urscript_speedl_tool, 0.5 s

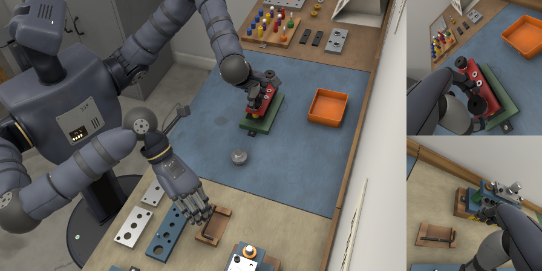R -107 763 486, 0 100 0, 68 0 -73, 96, tips 15 -12 123, 21 106 124, 4 106 125, -13 107 122, -28 104 102. L 78 802 841, 0 100 0, -46 0 -89, 40, tips 15 -19 124, 24 -75 125, 6 -75 126, -10 -41 66, -21 -40 59. Camera 915, -7 74 66, 100 10 0

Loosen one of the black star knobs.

speedl(in_tool([0.000, 0.000, 0.000, 0.00, 0.00, 0.00]), a=5) # right
rq_move(0) # right
set_thumb([0.000, 0.000, 0.000]) # right
set_index([0.000, 0.000, 0.000]) # right
set_middle([0.000, 0.000, 0.000]) # right
set_ring([0.000, 0.000, 0.000]) # right
set_little([0.000, 0.000, 0.000]) # right
speedl(in_tool([-0.001, 0.000, -0.001, -0.01, 0.00, 2.09]), a=5) # left
rq_move(147) # left
set_thumb([0.000, 0.000, 0.000]) # left
set_index([0.000, 0.000, 0.000]) # left
set_middle([0.000, 0.000, 0.000]) # left
set_ring([0.000, 0.002, 0.001]) # left
set_little([0.000, 0.000, 0.000]) # left
